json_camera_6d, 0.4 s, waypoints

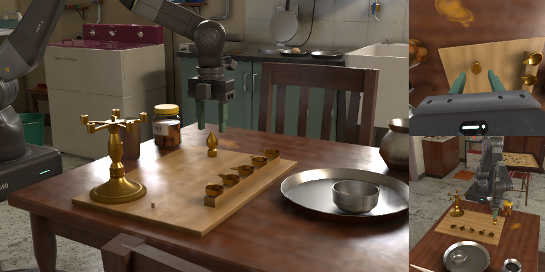R 19 -25 1344, 3 96 27, 84 13 -53, 52. Base. Camera 1181, -2 -96 -27
{"arm": {"position": [0.019, -0.025, 1.344], "rotation": [0.541, -0.239, 0.806, 0.840, 0.125, -0.527], "gripper": 0.052}, "base": [0.000, 0.000, 0.000]}

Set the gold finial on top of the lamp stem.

{"arm": {"position": [0.020, 0.026, 1.358], "rotation": [0.541, -0.239, 0.806, 0.840, 0.125, -0.527], "gripper": 0.052}, "base": [0.000, 0.000, 0.000]}
